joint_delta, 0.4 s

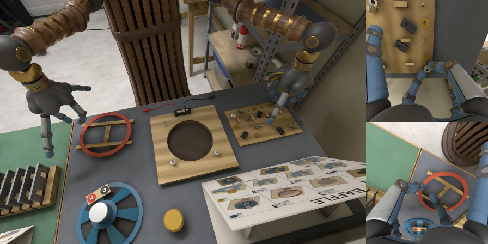R joints 19 -17 12 118 3 -101 -89, 350 -425 94, 0 0 -100, 50 86 0, 24, tips 0 -22 179, 146 0 158, 0 22 178, -146 0 158. L joints 3 4 15 88 -1 -92 18, 550 375 28, 0 0 -100, -82 -57 0, 15, tips 0 17 179, 132 0 168, 0 -17 178, -130 0 169. Torso joints 622. Base. Camera 860 -173 621, -53 18 -83, 39 92 -4

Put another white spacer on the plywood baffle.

R500500500500500500500499i500500500m500500500r500500500 L466474472572507453562486t500497499i497500502m501505498r501500501 B500500500
